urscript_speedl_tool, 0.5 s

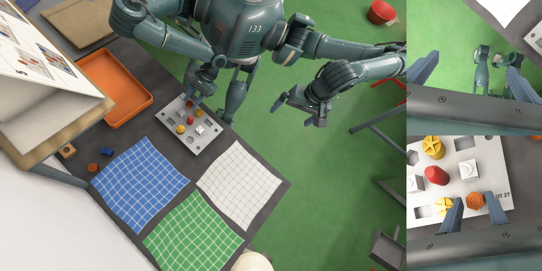R 69 744 432, -34 87 -37, -73 0 69, 37. L 379 563 304, 0 100 0, -94 0 33, 110. Base. Camera 800, 15 92 36, 99 -16 0

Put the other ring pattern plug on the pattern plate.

speedl(in_tool([0.131, 0.013, 0.009, -0.01, 0.00, 0.01]), a=5) # right
rq_move(168) # right
speedl(in_tool([0.000, 0.000, 0.000, 0.00, 0.00, 0.00]), a=5) # left
rq_move(0) # left
set_base([0.000, 0.000, 0.000])
